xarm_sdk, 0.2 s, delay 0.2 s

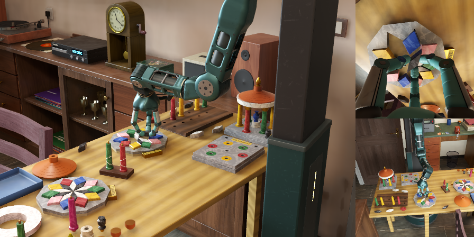R 465 -52 893, 0 0 -100, -44 90 0, 21, tips 0 -19 152, 17 10 152, -16 9 152. Base. Camera -544 1320 1615, 50 -78 -37, -84 -54 0
arm.set_servo_cartesian([465.4, -52.2, 893.0, -179.9, -0.1, -154.1])
arm.set_gripper_position(123)
arm.move_thumb(0.0, -19.1, 152.4)
arm.move_index(16.7, 9.6, 151.9)
arm.move_middle(-16.2, 9.3, 152.2)
base.move(0.0, 0.0, 0.0)

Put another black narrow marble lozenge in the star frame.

arm.set_servo_cartesian([465.0, -53.4, 891.1, -179.7, 0.0, -154.1])
arm.set_gripper_position(39)
arm.move_thumb(0.0, -11.9, 149.4)
arm.move_index(13.5, 4.5, 149.9)
arm.move_middle(-13.1, 4.3, 150.3)
base.move(-0.1, 0.0, 0.0)
